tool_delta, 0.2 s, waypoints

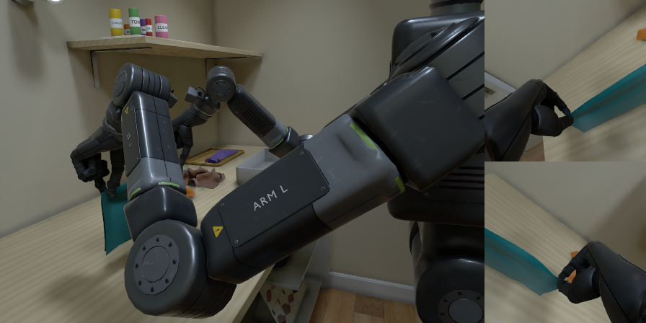R -167 206 864, -8 100 -2, -92 -6 38, 0, tips 14 36 124, 17 51 125, 7 45 63, -10 43 56, -22 42 51. L -259 207 640, -4 100 8, 92 7 -38, 0, tips 16 -42 124, 16 -58 125, 7 -46 63, -10 -43 56, -22 -42 51. Base. Camera 1191, 0 24 97, 100 2 0

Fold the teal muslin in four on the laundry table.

R499500500t505527488i506472485m500500500r500500500l500500500 L500500500500500500501t503473486i505525488m500500500r500500500l500500500
